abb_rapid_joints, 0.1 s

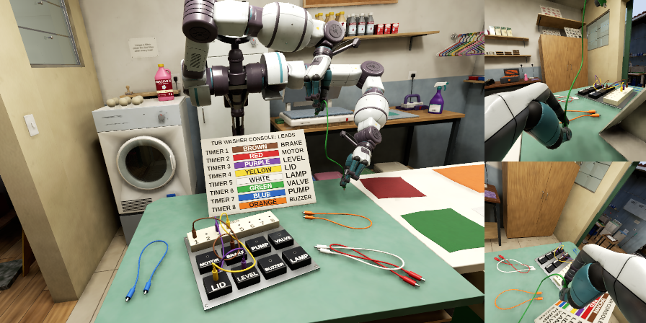R joints 137 -4 -99 95 94 -106 149, 571 229 381, 8 6 -100, 60 -80 0, 0, tips 20 46 153, 24 73 155, 9 56 79. L joints 61 89 -77 117 31 7 71, 562 345 78, 20 -58 -79, -92 16 -36, 0, tips 21 -45 153, 24 -71 155, 9 -55 79. Torso joints 510. Base. Camera 1442 -127 536, -93 8 -35, 11 99 -7
T_ROB_R: MoveAbsJ [137.2,-4.4,-99.1,95.1,94.0,-106.2,148.5], vmax, fine, tool0;
T_ROB_R: g_MoveTo 0.0;
T_ROB_R: Set_thumb [20.4,46.4,152.9];
T_ROB_R: Set_index [24.2,72.7,154.9];
T_ROB_R: Set_middle [8.9,56.1,78.8];
T_ROB_L: MoveAbsJ [60.7,88.6,-76.5,117.1,31.4,7.0,71.5], vmax, fine, tool0;
T_ROB_L: g_MoveTo 0.0;
T_ROB_L: Set_thumb [20.6,-44.8,152.6];
T_ROB_L: Set_index [24.2,-71.1,154.6];
T_ROB_L: Set_middle [8.8,-55.4,78.8];
Set_torso [509.9];
Set_base [0.0,0.0,0.0];

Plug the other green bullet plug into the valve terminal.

T_ROB_R: MoveAbsJ [140.3,2.5,-102.9,103.2,90.5,-98.4,145.1], vmax, fine, tool0;
T_ROB_R: Set_thumb [23.7,66.3,145.9];
T_ROB_R: Set_index [27.7,51.7,147.1];
T_ROB_R: Set_middle [8.8,56.2,78.9];
T_ROB_L: MoveAbsJ [65.0,91.3,-75.5,122.7,37.4,-0.9,70.0], vmax, fine, tool0;
T_ROB_L: Set_thumb [23.2,-64.4,145.8];
T_ROB_L: Set_index [27.0,-52.2,147.4];
T_ROB_L: Set_middle [8.8,-55.5,78.7];
Set_torso [508.8];
